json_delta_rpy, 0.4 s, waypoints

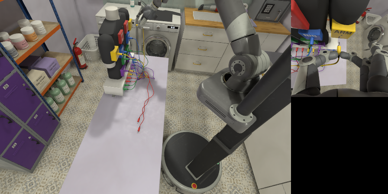R 875 36 372, 51 33 -80, 71 -69 16, 3, tips 0 -16 159, 30 95 176, 0 11 161, -30 95 176. Base. Camera -99 689 887, 51 -39 -76, -58 -81 3

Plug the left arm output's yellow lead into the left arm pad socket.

{"arm": {"position": {"x": 16.8, "y": 4.7, "z": -2.5}, "rotation": {"roll": -0.1, "pitch": -0.7, "yaw": -1.2}, "grip": 0.00, "thumb": {"thumb_x": 0.0, "thumb_y": 19.4, "thumb_z": -13.7}, "index": {"index_x": 0.0, "index_y": 0.4, "index_z": -0.6}, "middle": {"middle_x": 0.0, "middle_y": -29.0, "middle_z": -22.0}, "ring": {"ring_x": 0.0, "ring_y": 0.7, "ring_z": -0.4}}}
